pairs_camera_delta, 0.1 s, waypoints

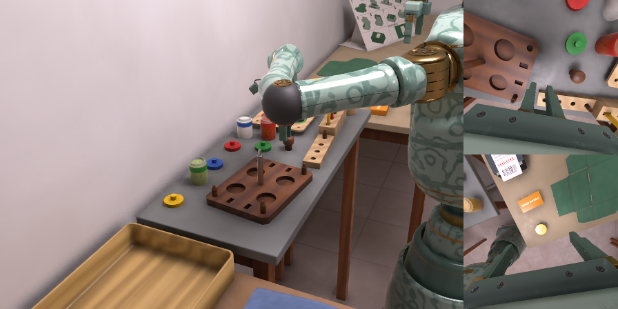R 626 -412 1713, 6 88 48, 57 -42 71, 110. L 148 -55 1375, 5 88 47, 46 -44 77, 20. Base. Camera 705, -5 -88 -47

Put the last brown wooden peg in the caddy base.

R: position x=-1 y=+1 z=+1 rotation rx=+0.3 ry=-0.3 rz=+0.3 | L: position x=+56 y=-20 z=+46 rotation rx=+0.2 ry=+1.7 rz=+0.5 | base forward=+0 left=+0 turn_left=+0.0
